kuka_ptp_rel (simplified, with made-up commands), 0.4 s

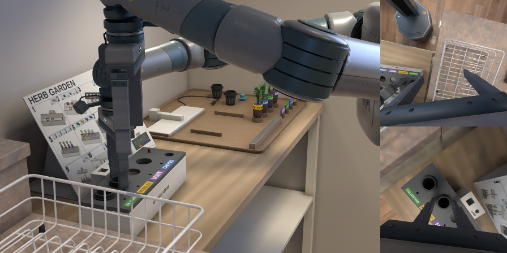R joints 86 -4 -86 51 -96 90 27, 714 89 100, -1 0 -100, 49 -87 0, 54. L joints 113 52 -95 87 103 -104 35, 624 400 331, 0 0 -100, 0 100 0, 128. Torso joints 717. Base. Camera 440 1409 697, 7 -94 -33, -100 -7 -2

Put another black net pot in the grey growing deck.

R: PTP_REL {A1 1.38, A2 1.42, A3 0.64, A4 2.26, A5 0.86, A6 1.44, A7 0.81}
L: PTP_REL {A1 0.01, A2 0.00, A3 0.00, A4 0.05, A5 0.00, A6 0.01, A7 0.04}
